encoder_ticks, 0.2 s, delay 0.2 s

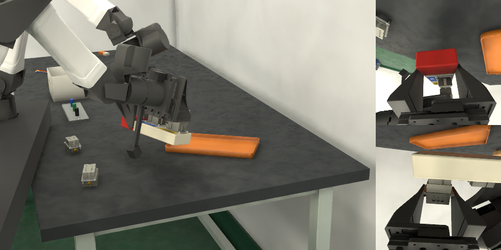R joints 35 28 114 -34 84 2, 506 37 138, 71 63 -31, -64 76 7, 50. L joints 19 19 109 27 63 -20, 415 112 97, 20 -55 -81, 73 63 -25, 58. Camera 388 -1204 559, 10 94 -34, 99 -12 -3
2448,2367,3348,1662,3005,2075,50,2261,2268,3285,2360,2763,1818,58

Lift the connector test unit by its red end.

2448,2367,3348,1669,3003,2076,40,2261,2268,3286,2360,2759,1818,48
